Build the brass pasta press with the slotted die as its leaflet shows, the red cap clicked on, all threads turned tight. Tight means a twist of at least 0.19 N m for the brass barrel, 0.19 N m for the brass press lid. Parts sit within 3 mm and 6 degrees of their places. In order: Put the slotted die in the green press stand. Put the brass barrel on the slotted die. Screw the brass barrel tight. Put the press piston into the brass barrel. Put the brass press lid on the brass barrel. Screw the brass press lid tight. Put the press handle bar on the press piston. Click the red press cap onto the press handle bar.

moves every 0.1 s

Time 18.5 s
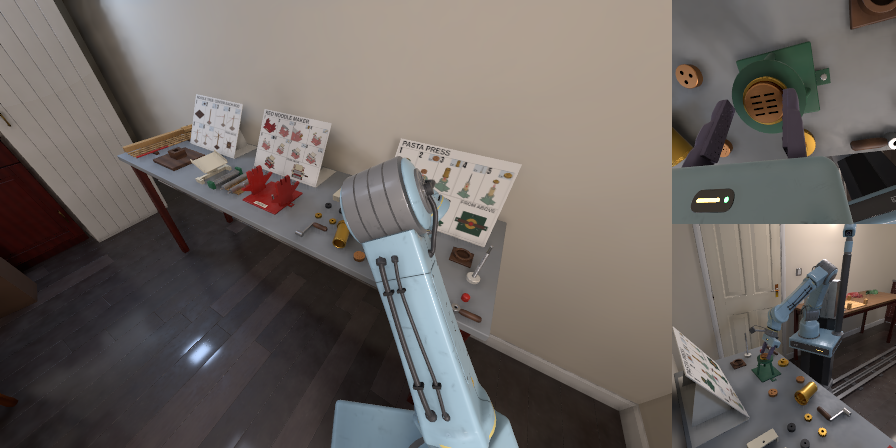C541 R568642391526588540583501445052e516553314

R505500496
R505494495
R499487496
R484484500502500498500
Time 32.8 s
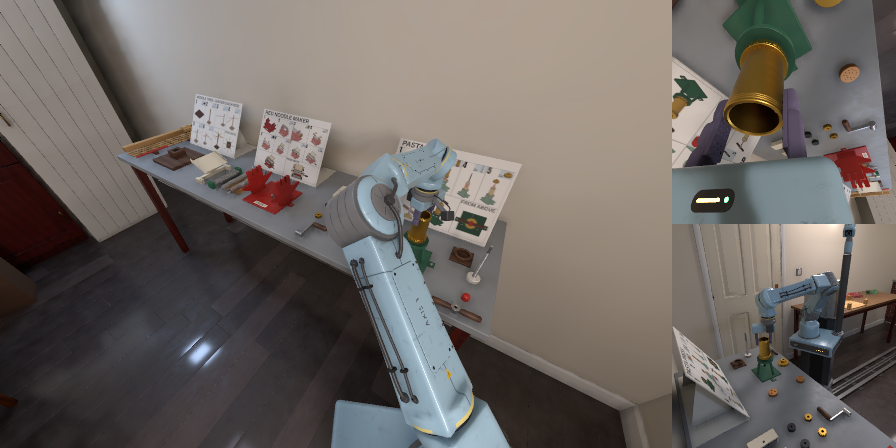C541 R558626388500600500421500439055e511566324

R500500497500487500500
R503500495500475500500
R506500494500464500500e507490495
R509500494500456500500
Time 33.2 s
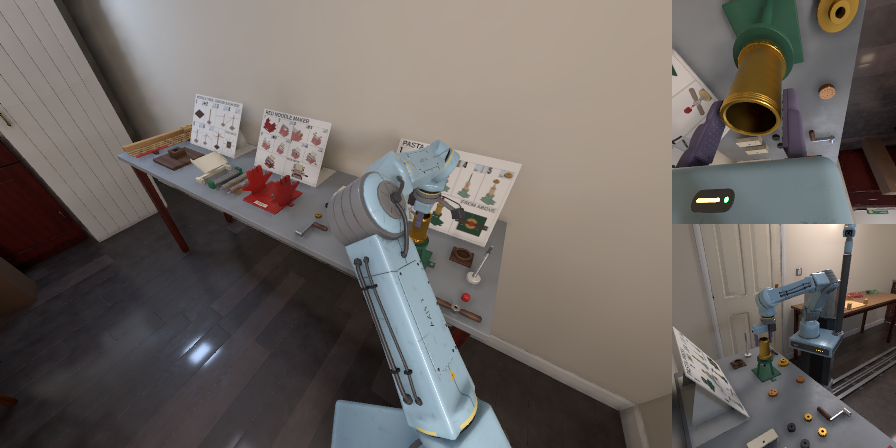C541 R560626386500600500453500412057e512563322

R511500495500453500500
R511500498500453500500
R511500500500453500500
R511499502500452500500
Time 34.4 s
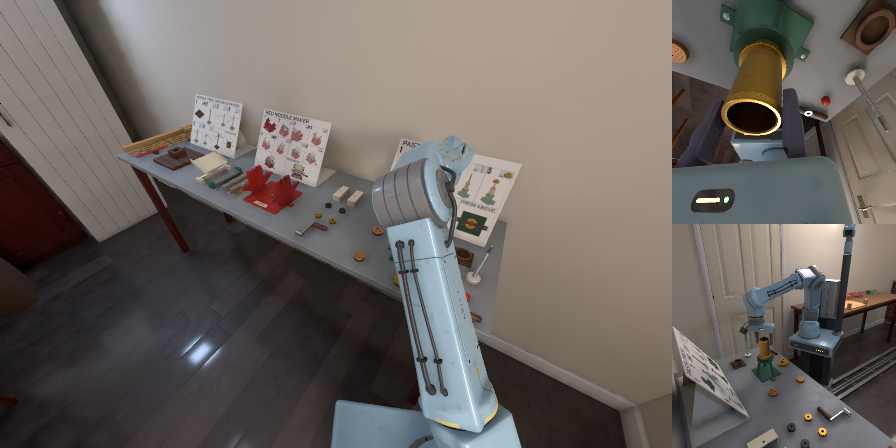C541 R570626394500600500597500522057e528559325

R496500512500446500500e510500503
R493500511500445500500
R491501510500446500500
R489500507500447500500
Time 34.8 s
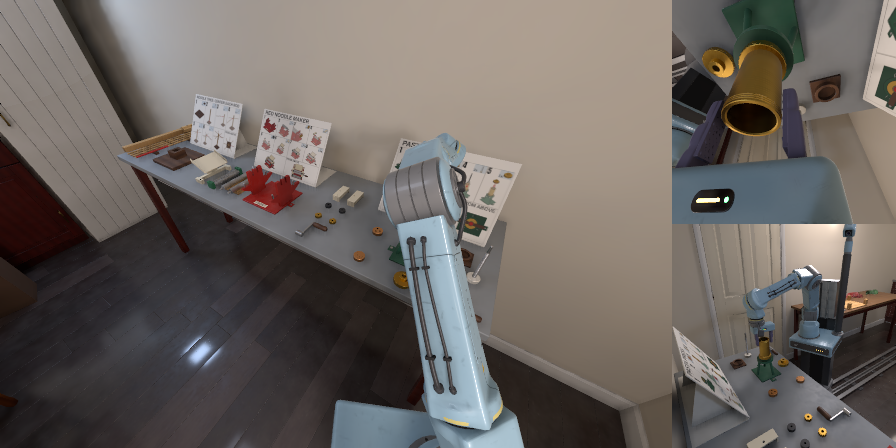C541 R567626398500600500551500586057e532559326

R489499505500446500500
R488499503500446500500
R487500500500446500500
R487500497500446500500
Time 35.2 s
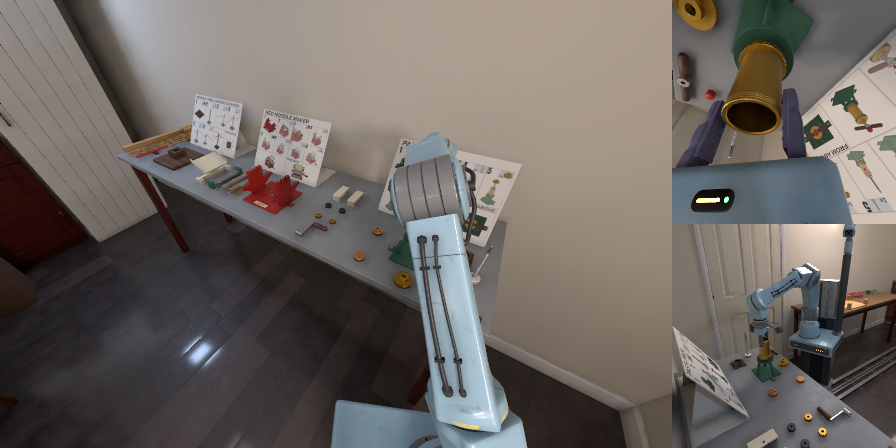C541 R561626399500600500472500596057e534557325

R489500495500448500500
R493499494500458500500
R495500494500469500481
R498500496500483499500
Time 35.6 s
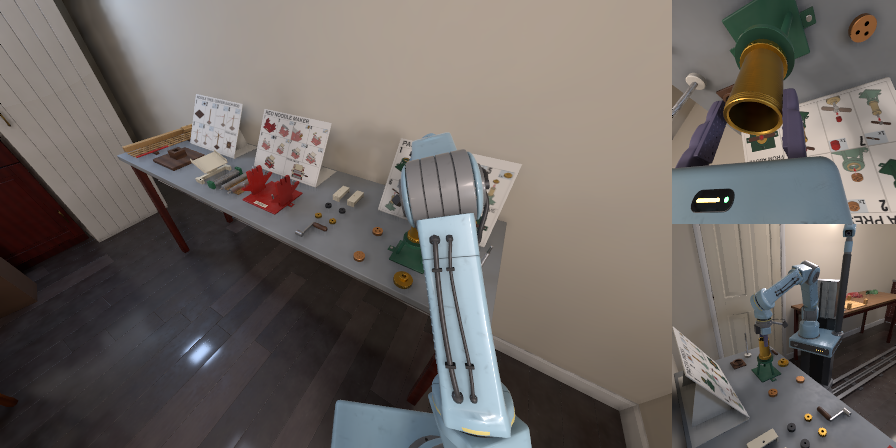C541 R558626396500600500425500566055e536553321

R501500499500497499500
R502500501500512500500
R504500503500524500500
R506500504500535500500
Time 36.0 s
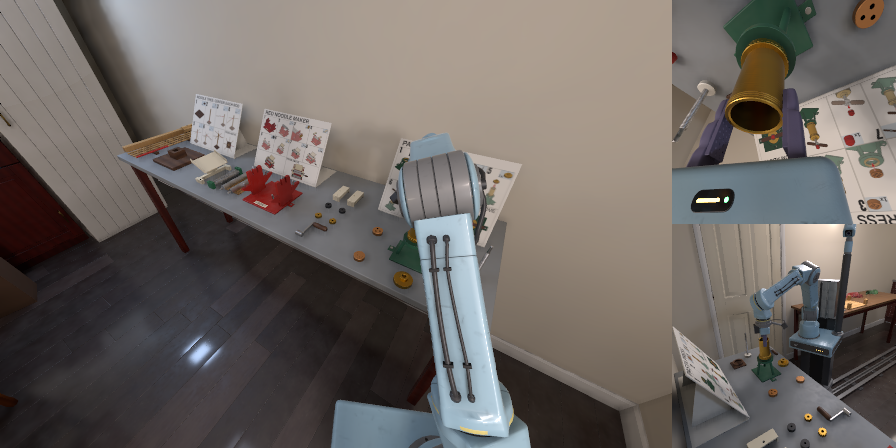C541 R560626397500600500441500581048e535554322

R508500504500543500500
R509500503500546500500
R510500501500546500500
R510500499500546500500
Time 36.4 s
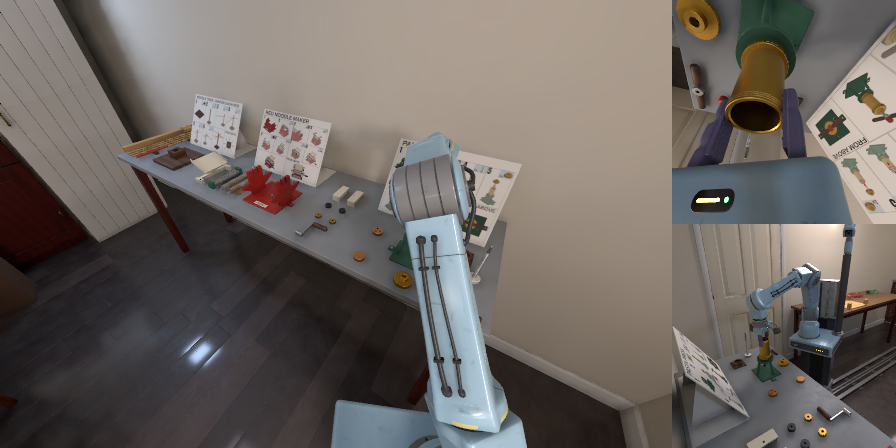C541 R564626398500600500506500600048e534557324

R510500498500547500500
R509500496500546500500
R508500495500545500500
R507500493500546500500e491503501
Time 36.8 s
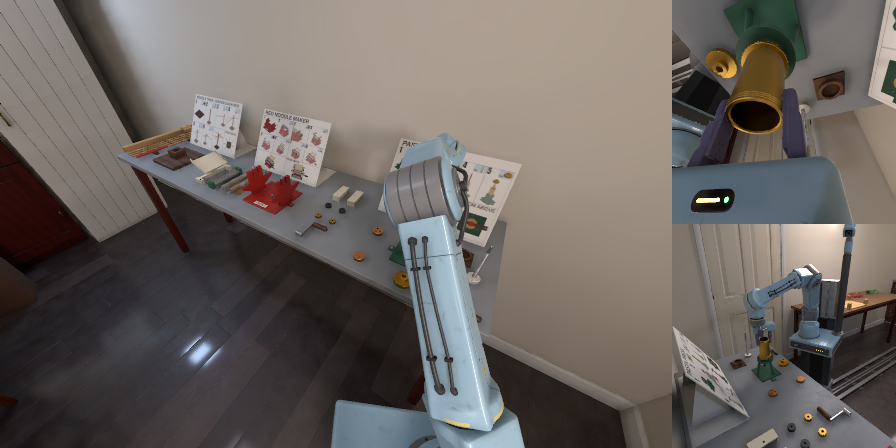C541 R567626397500600500569500573048e532558325

R506500492500546500500
R504500491500546500500
R503500491500546500500
R501500490500546500500
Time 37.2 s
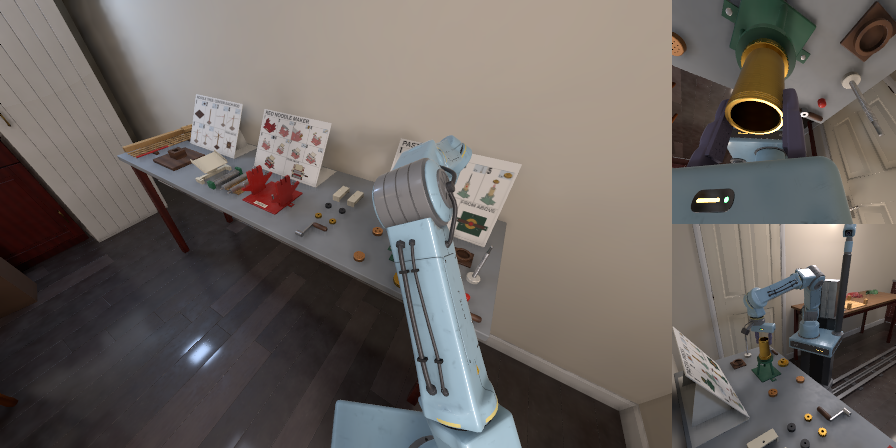C541 R569626393500600500599500511048e529559325

R499500490500546500500
R498500491500546500500
R496500491500546500500
R494500492500546500500
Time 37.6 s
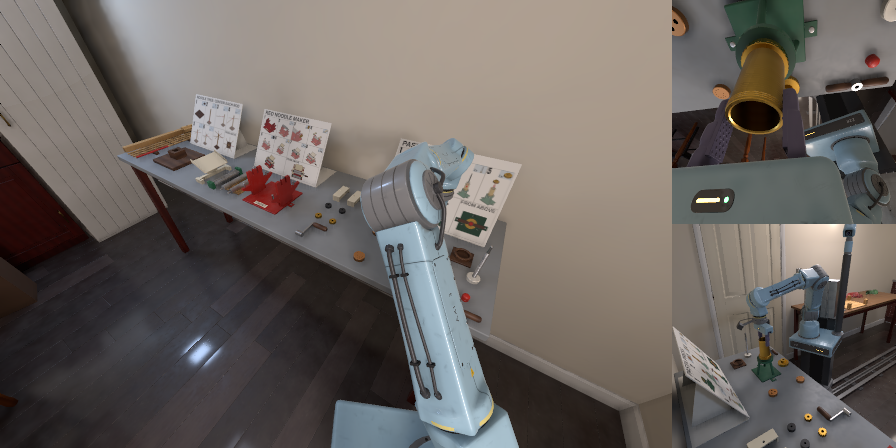C541 R568626389500600500583500444048e524559324

R493500493500546500500
R492500494500546500500
R491500496500546500500e485506498
R491500497500545500500
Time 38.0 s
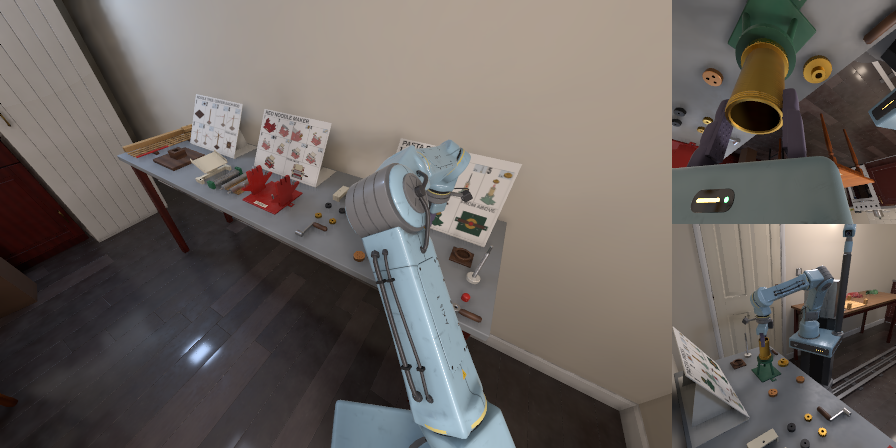C541 R565626387500600500528500404048e519560322

R490500499500546499500
R490500501500546499500
R490500502500546500500
R491500504500546500500
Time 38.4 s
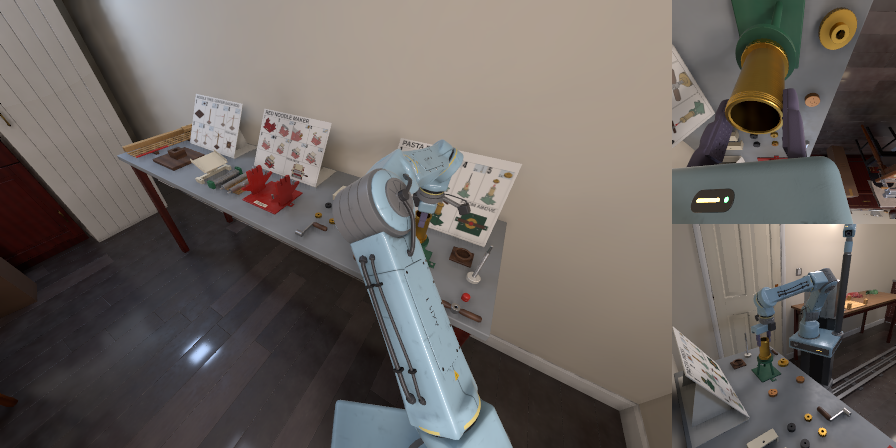C541 R561626387500600500460500408048e514562322

R492500505500544500500
R494500505500537500500
R496500504500526500500
R498500502500514500500
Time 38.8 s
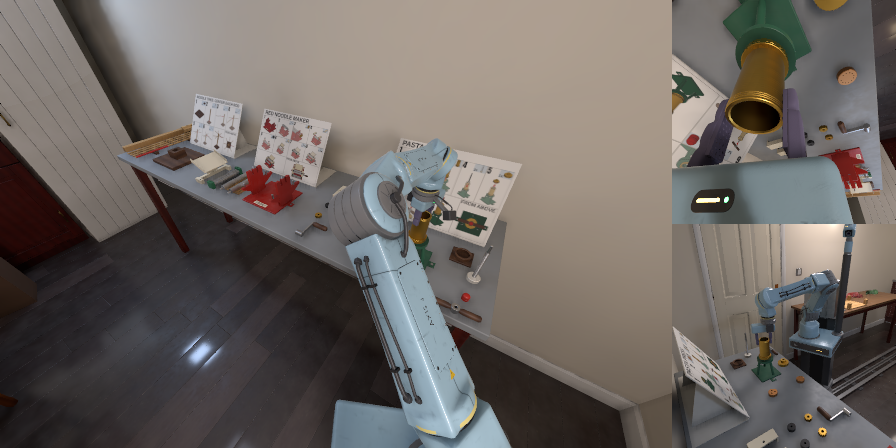C541 R559626388500600500422500437048e512564323

hold
hold
R500500500500500500510
R499500500500500500508
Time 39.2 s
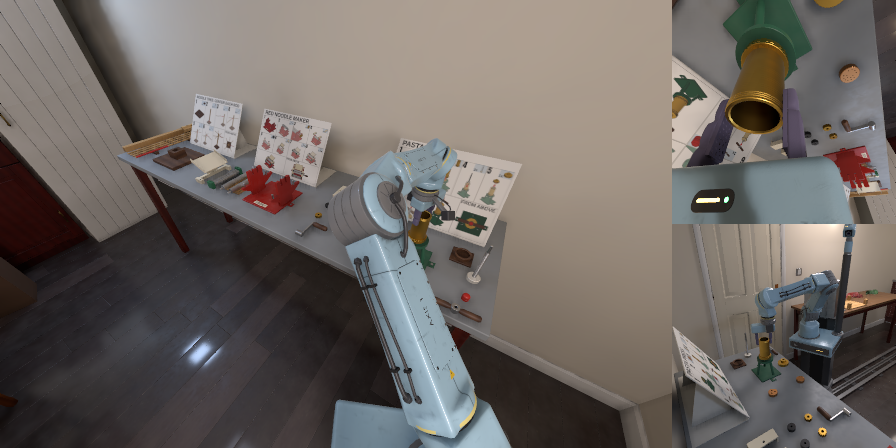C541 R558626389500600500421500439051e512564323

R499500499500498500500
R500500496500488500500
R503500494500475500500
R506500494500464500500
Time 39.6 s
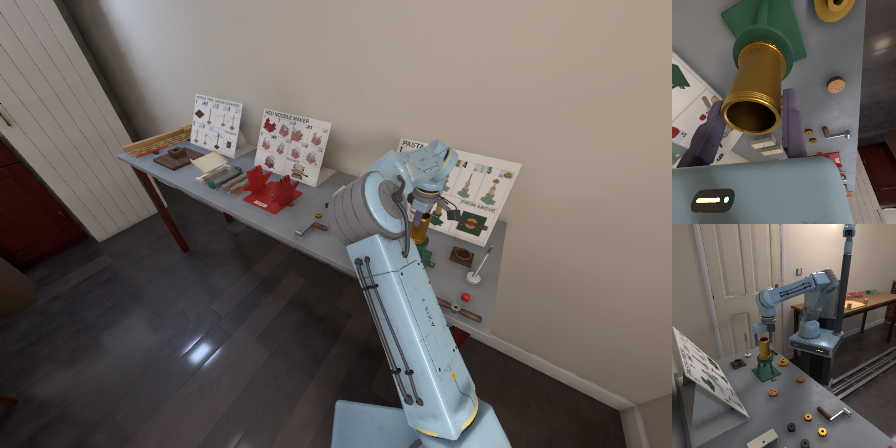C541 R559626387500600500439500421056e512563322

R509500495500457500500
R510500496500454500500
R511500497500453500500
R511500500500452500500
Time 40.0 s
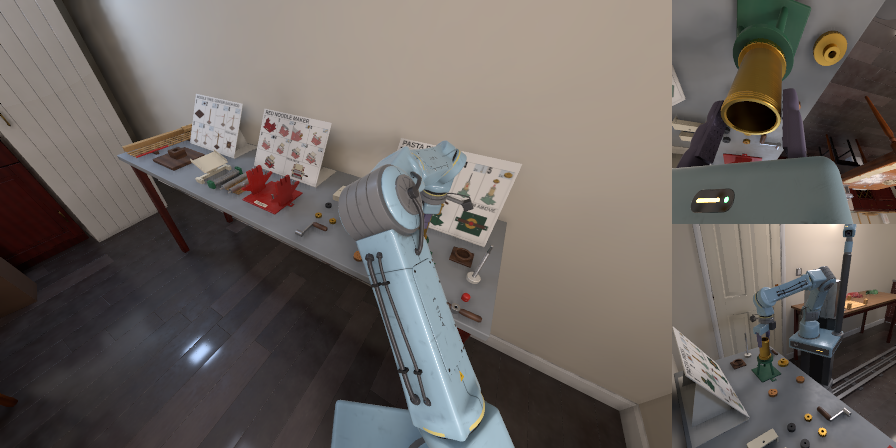C541 R564626385500600500505500400056e516560321

R512499502500452500500
R511500504500451500500
R510500506500450500500
R509500507500450500500
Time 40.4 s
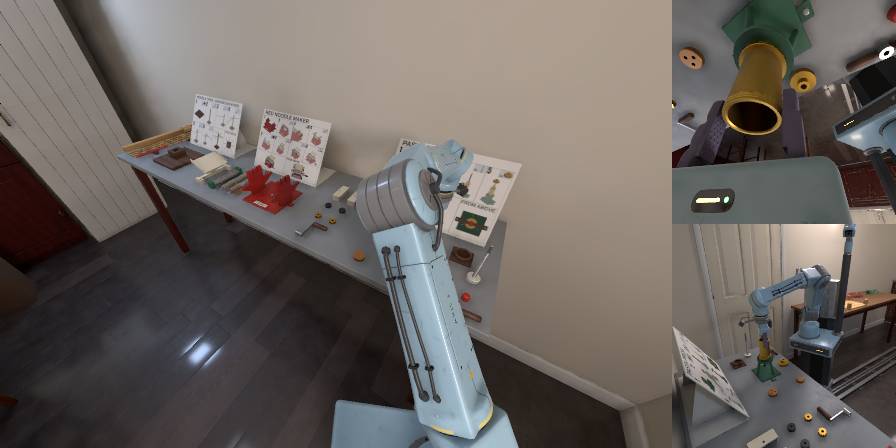C541 R568626388500600500571500429056e522558322

R508499510500447500500
R506500511500446500500
R504500512500446500500
R501500513500446500500
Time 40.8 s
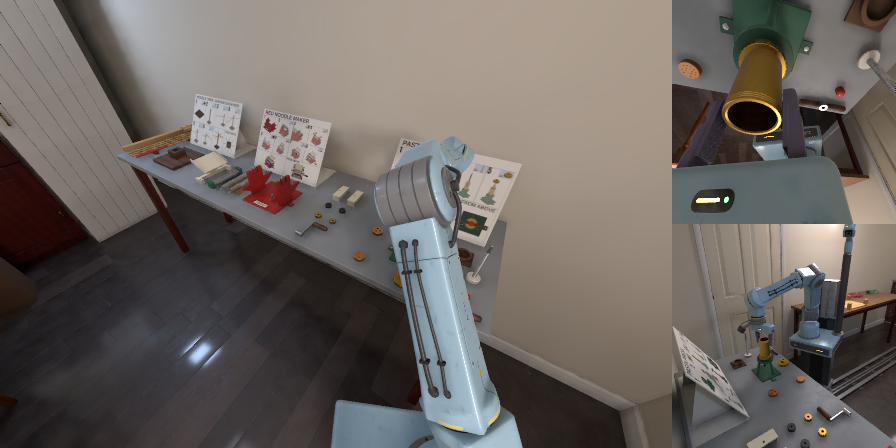C541 R570626393501600500600499502056e529557324

R498499513500446500500
R495500512500446500500
R493500510500446500500
R492500509500447500500
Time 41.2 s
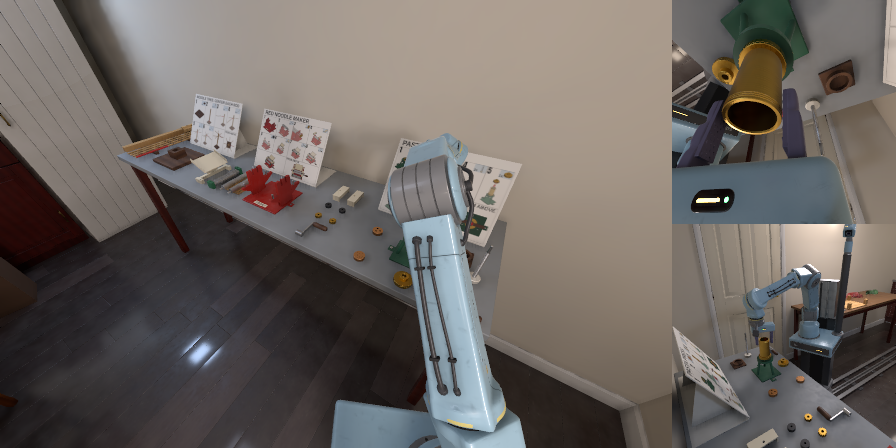C541 R568626397501600500567499574056e534557325

R490499507500447500500
R489500505499446500500e503499500
R488500503499446500500e502498499
R487501501500446500500e502495496
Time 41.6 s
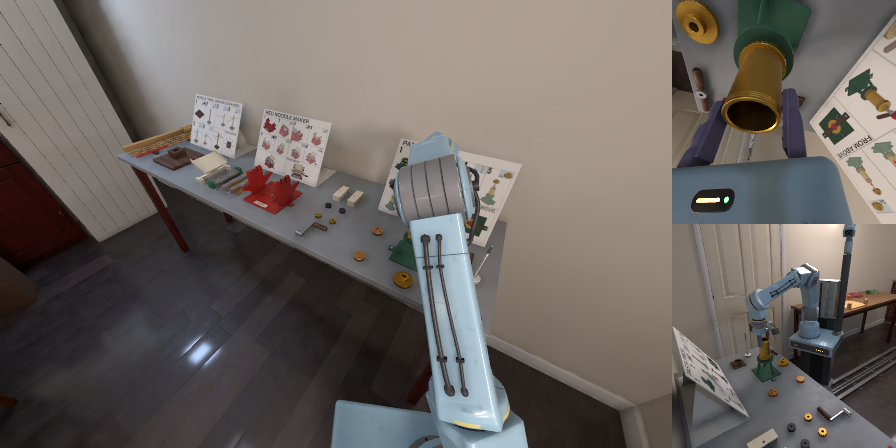C541 R563626399500600500492500600056e536557325

R488500497500446500500
R489499495500449500500
R492499494500457500500
R496500494500469500482
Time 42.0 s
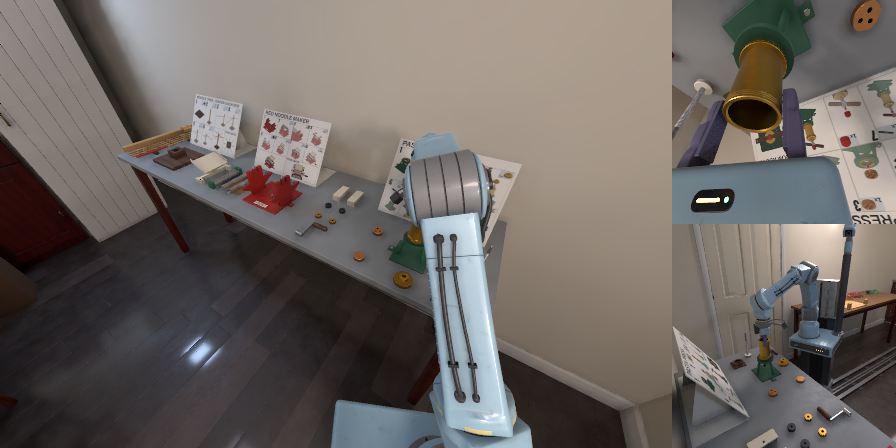C541 R559626397500600500430500571056e537553322

R498500496500483500500
R500500499500497500500
R502500501500512500500
R504500503500524500500
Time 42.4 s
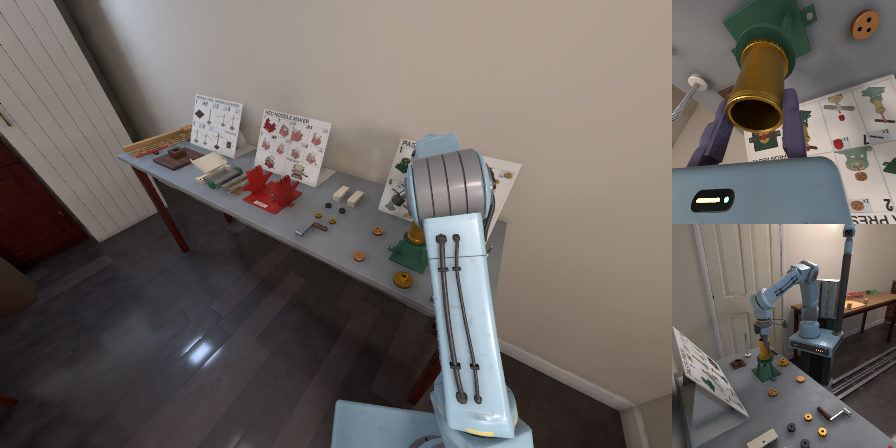C541 R559626397500600500432500573048e538553321

R506500504500535500500
R508500504500543500500
R509500502500546500500
R509500501500546500500
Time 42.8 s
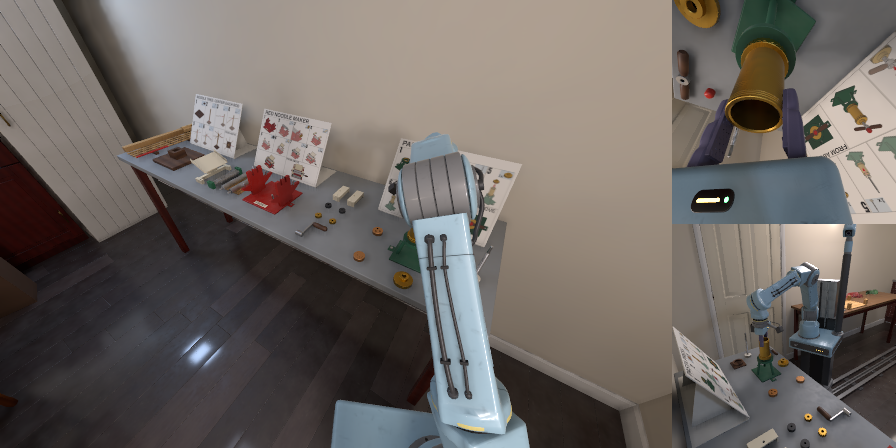C541 R563626398500600500489500599048e536555323

R509500499500546500500
R509500498500546500500
R509500496500546500500
R508500495500546500500
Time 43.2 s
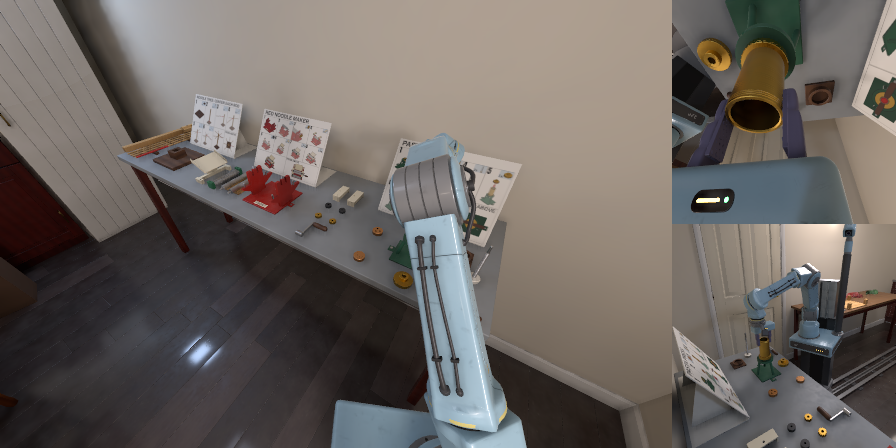C541 R567626397500600500555500583048e534557325

R507500494500546500500
R506500492500546500500
R504500492500546500500
R503500491500547500500
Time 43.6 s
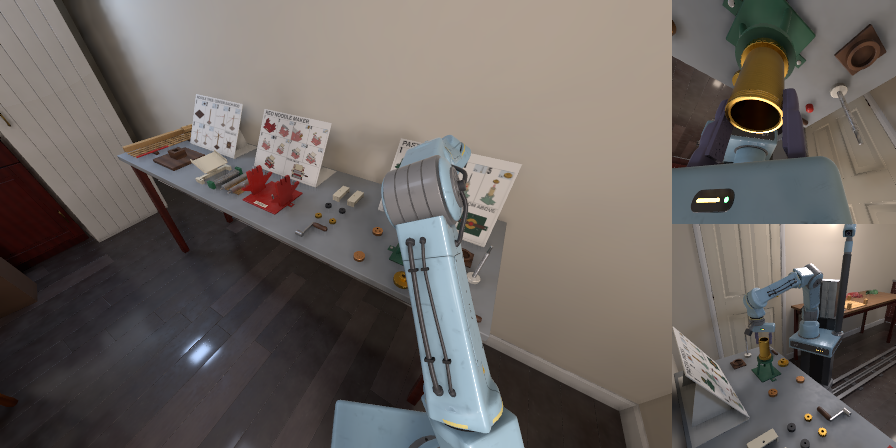C541 R569626394500600500596500529048e531557325

R501500491500546500500
R499500491500546500500
R498500491500546500500
R496500491500547500500e485503497
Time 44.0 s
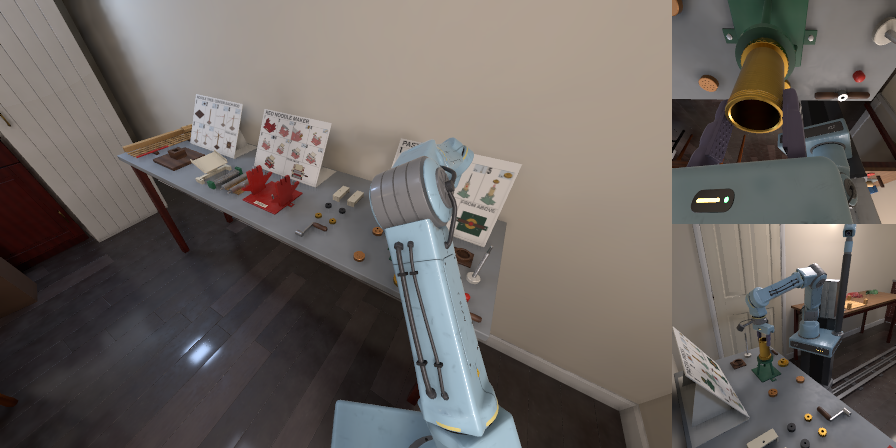C541 R569626390500600500592500461048e527557323

R495500492500547500500
R493500493500547500500
R492500495500546500500
R492500496500546500500
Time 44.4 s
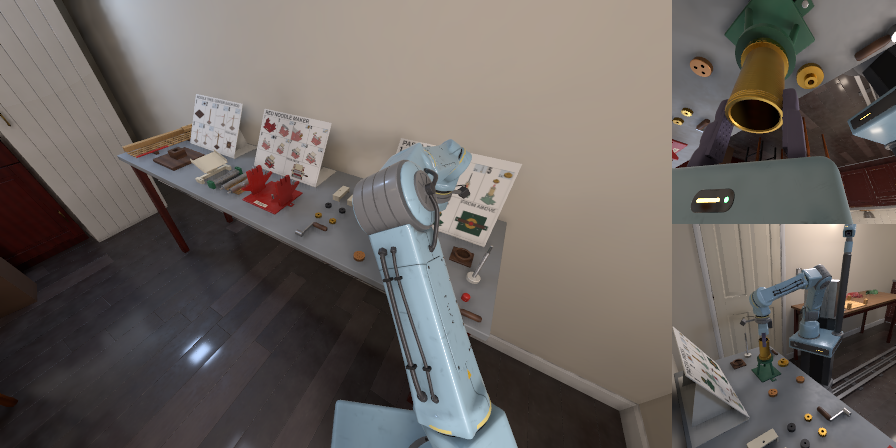C541 R566626387500600500545500411048e521558322

R491500498500547500500
R491500499500546500500
R491500501500546500500
R491500502500546500500
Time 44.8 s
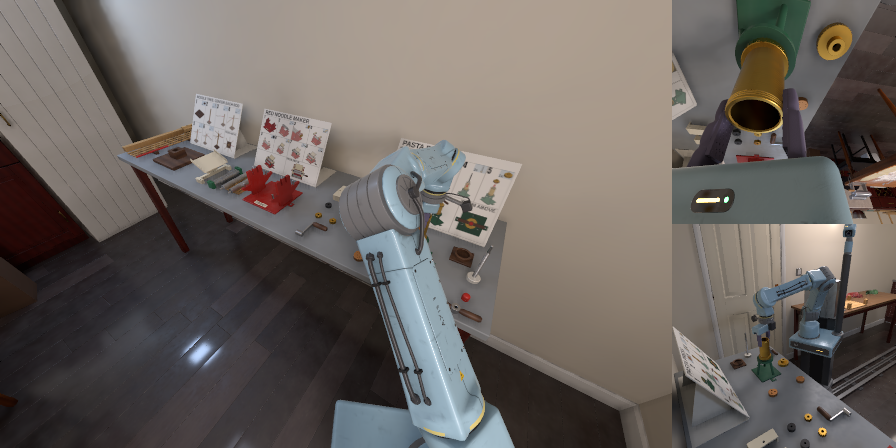C541 R562626386500600500477500403048e516560321

R491500504500547499500
R492500505500545499500
R494500505500536500500
R496500504500526500500
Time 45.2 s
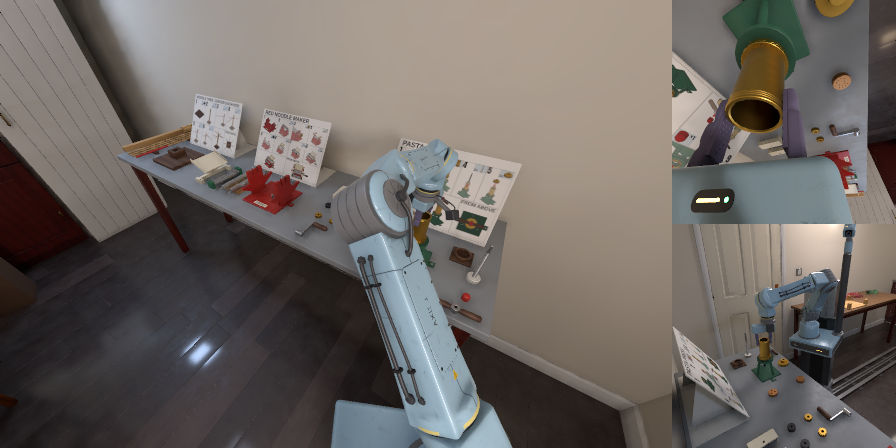C541 R559626388500600500426500432048e513562322

R498500502500514500500
R500500501500505500500
R500500500
hold
R500500500500500500510
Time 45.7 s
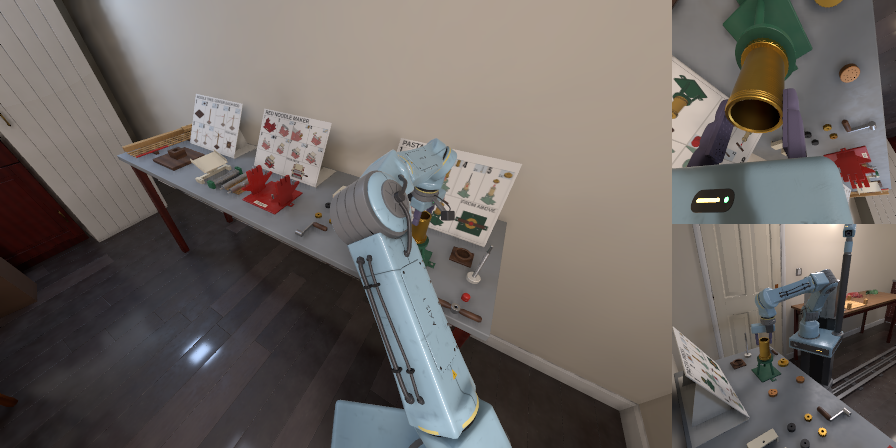C541 R558626389500600500421500439048e513563323

R499500499500500500508
R499500498500497500500
R501500497500486500500e497500499
R503500495500474500500
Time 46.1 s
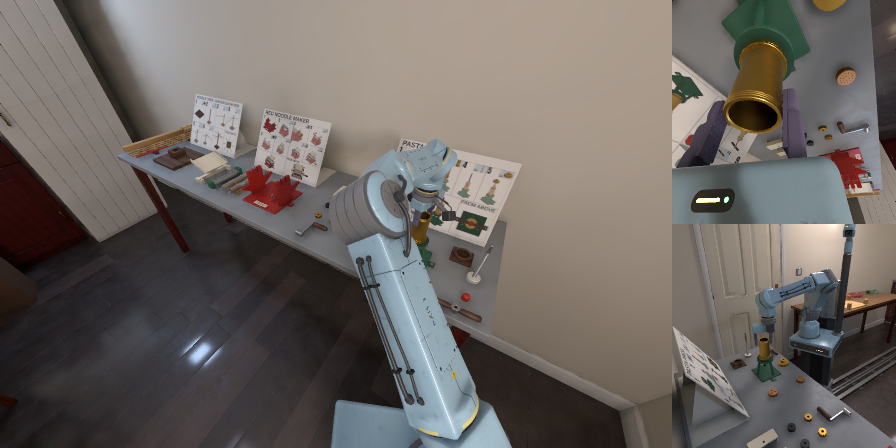C541 R558626388500600500426500432056e512563322

R506500494500463500500e508490495
R509500494500456500500
R511499496500453500500
R511500498500452500500
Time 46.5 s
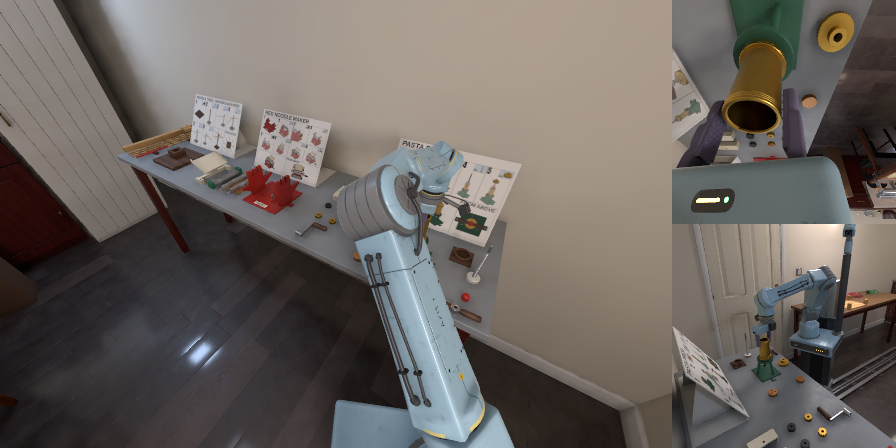C541 R562626386500600500480500402056e516559320

R512500500500451500500
R512499502500450500500
R511499504500450500500
R510500506500450500500
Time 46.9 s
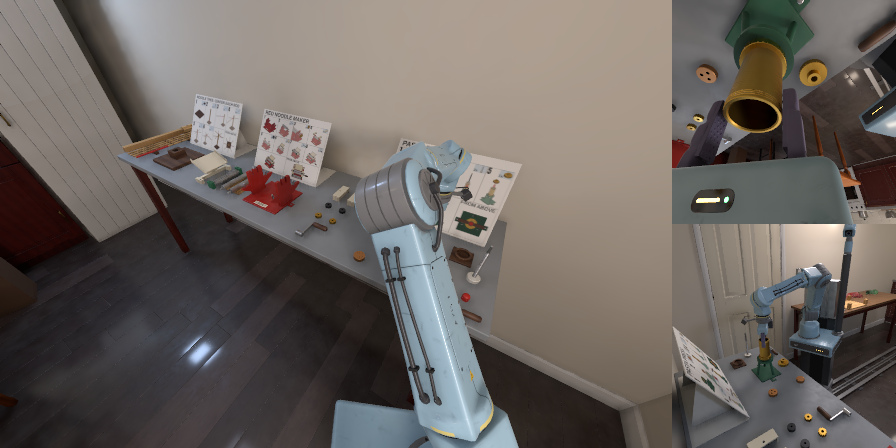C541 R567626387500600500551500414056e523557321

R509500508500449500500
R507500510500447500500
R505500511500446500500
R503500513500446500500
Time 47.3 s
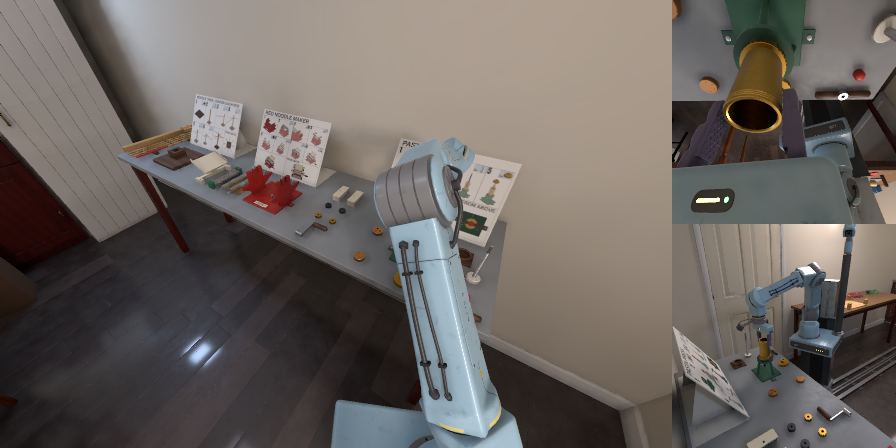C541 R570626391500600500597499477056e529556323

R501500513500447500500
R498500513500446500500
R495500512500446500500
R493500510500446500500
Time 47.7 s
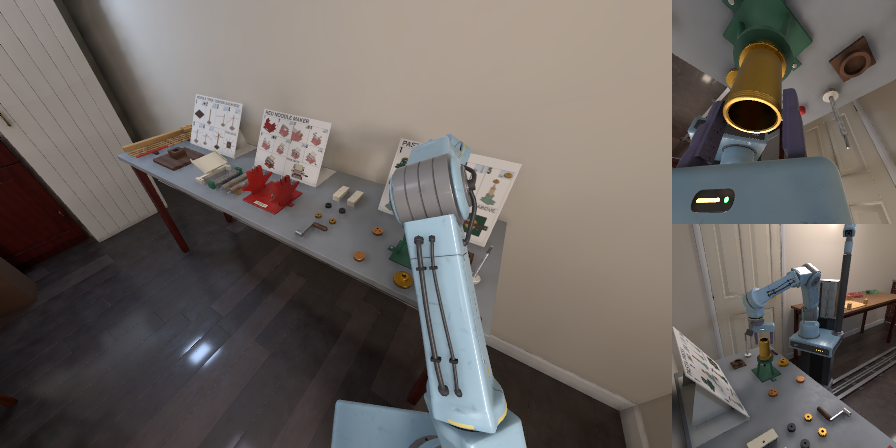C541 R569626396501600500584499554056e535557324

R491500509500446500500
R489499507499446500500
R488499504499446500500e503499500
R488500502500446500500
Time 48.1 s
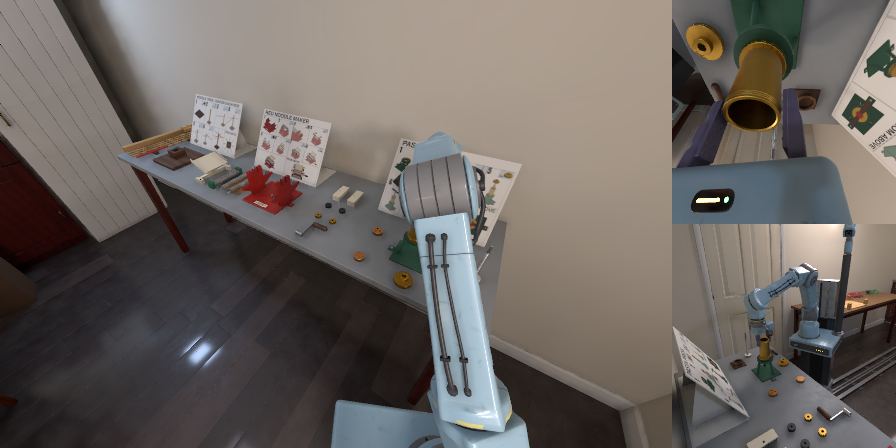C541 R565626399500600500518500598056e537556324

R487500500500446500500
R488500497500446500500
R490500495500450500500
R493500493500460500500
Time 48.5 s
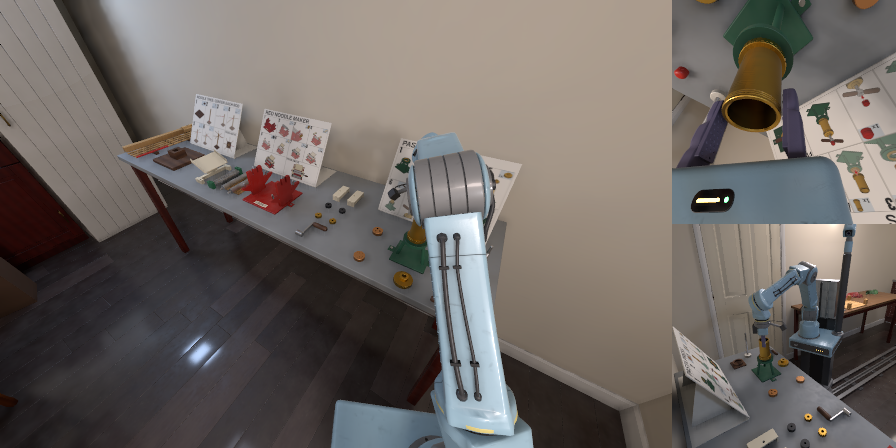C541 R560626398500600500443500582056e539553322

R496500494500472500482
R499500496500486500500
R501500499500500500500
R502500502500514500500
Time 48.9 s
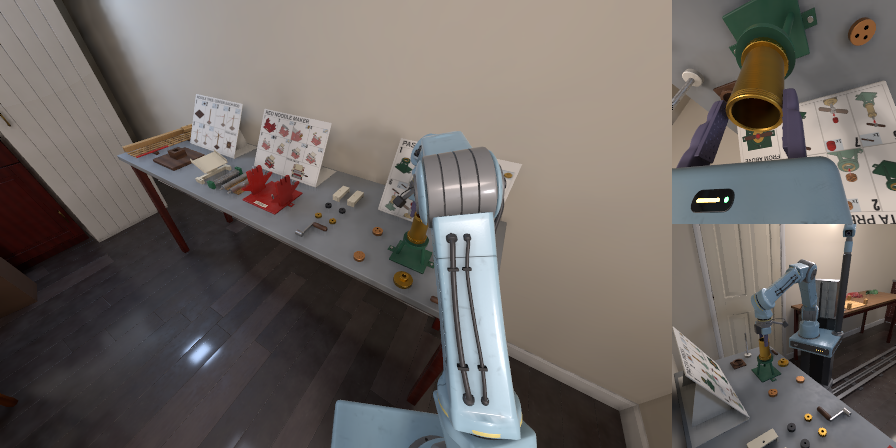C541 R559626396500600500425500566056e540552320

R505500504500526500500
R507500504500536500500
R509500504500543500500
R510500503500547500500
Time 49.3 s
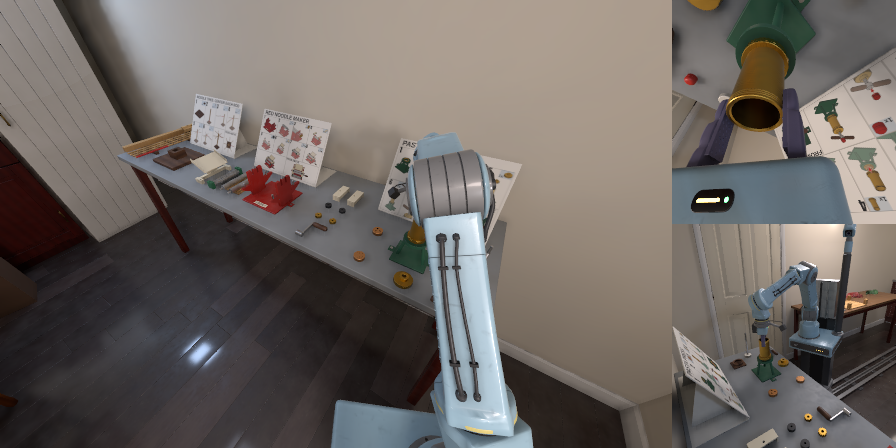C541 R561626398500600500466500594048e538554322

R510500501500546500500
R510500499500546500500
R509500498500546500500
R509500496500547500500
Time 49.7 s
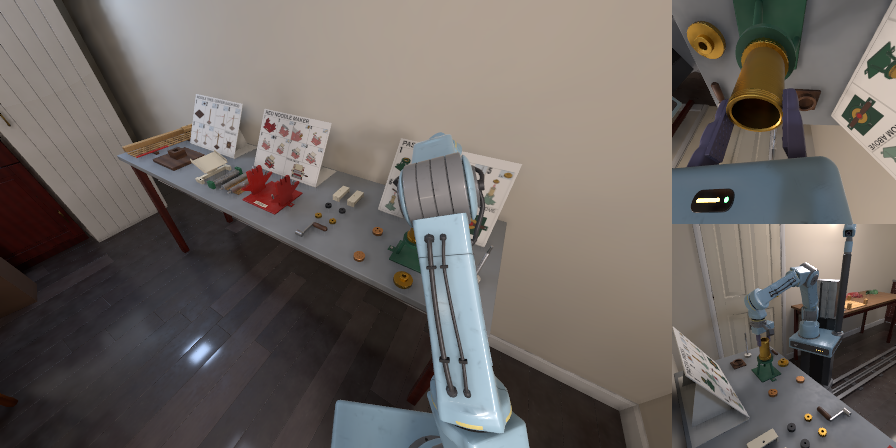C541 R565626398500600500535500594048e536556324

R508500495500546500500
R507500493500547500500
R505500492500546500500
R504500491500546500500
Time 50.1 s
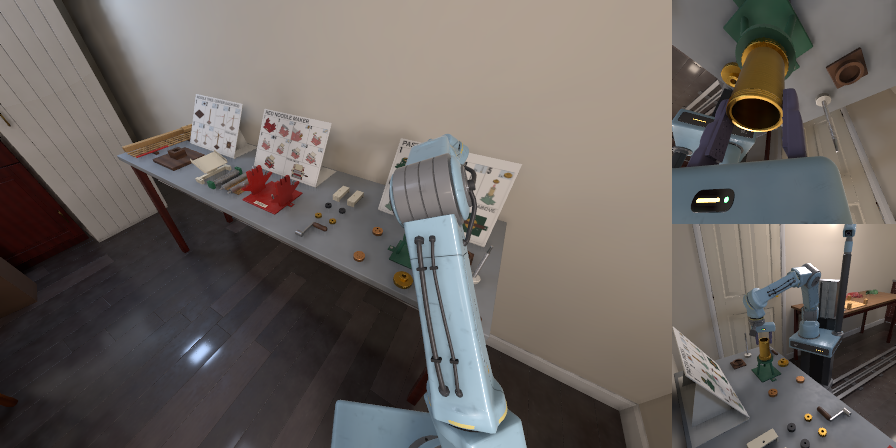C541 R568626395500600500587500549048e534557324

R502500491500546500500
R501500490500546500500
R499500490500546500500
R497500491500546500500
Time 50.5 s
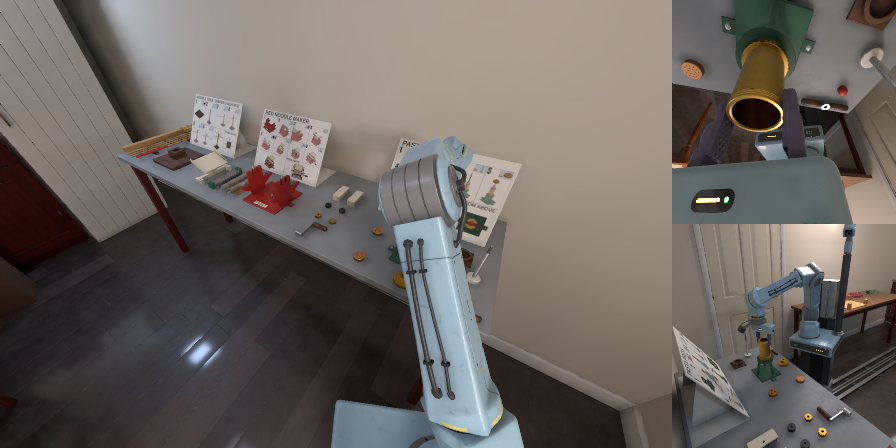C541 R569626391500600500598500482048e530556323

R496500491500547500500
R494500492500546500500
R493500493500546500500
R492500495500546500500e483505498
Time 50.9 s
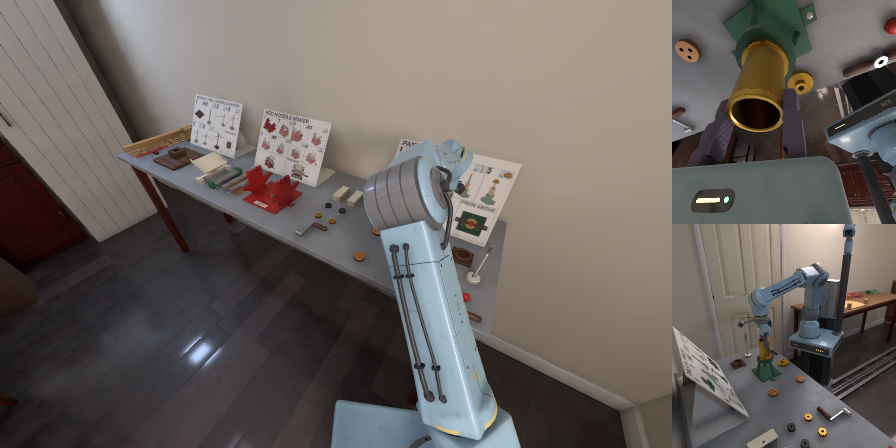C541 R567626388500600500563500423048e524557321

R491500496500546500500
R490500498500547500500
R490500499500546499500
R490500501500546499500
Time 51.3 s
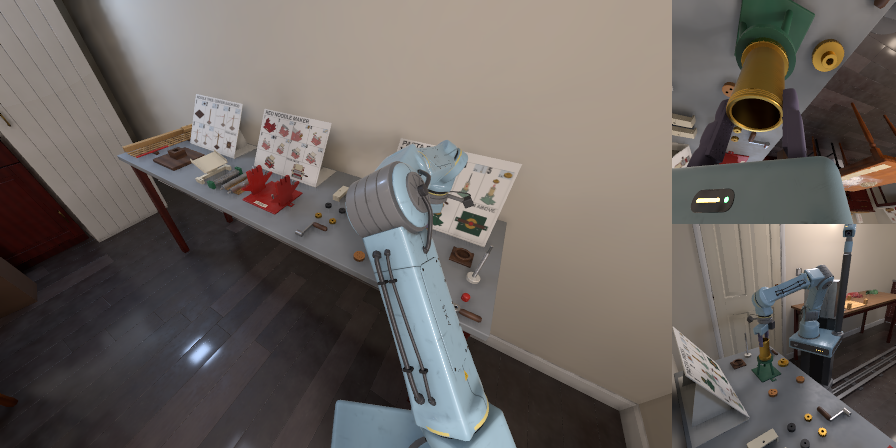C541 R563626386500600500499500400048e518559321

R490500503500546500500
R491500505500547500500
R492500505500545500500
R494501505500537499500
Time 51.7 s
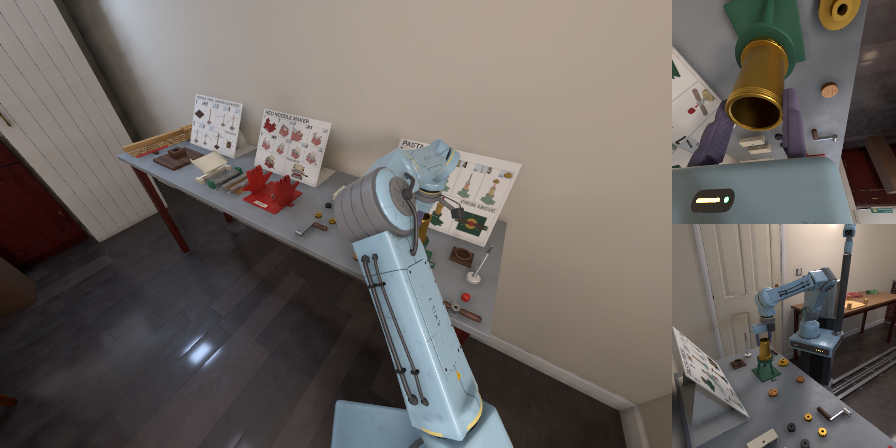C541 R559626388500600500438500422048e514561321

R497501504500526500500
R498501502500514500500
hold
hold
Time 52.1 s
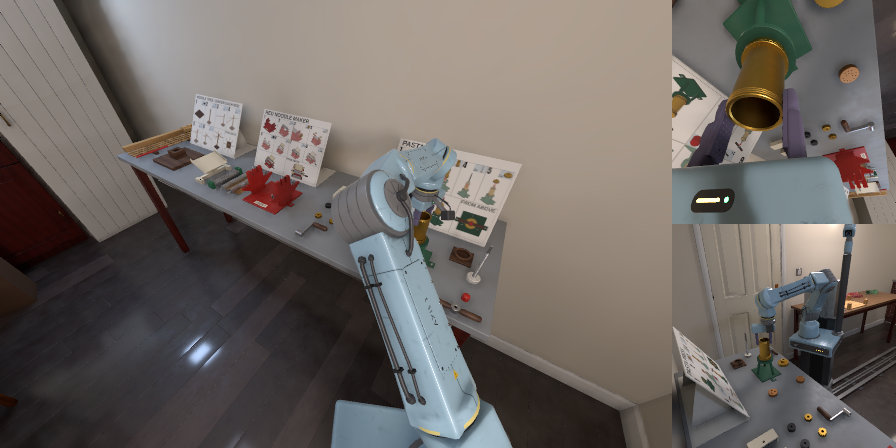C541 R558626389500600500421500438048e513563322

R500501500500501500514
hold
hold
hold
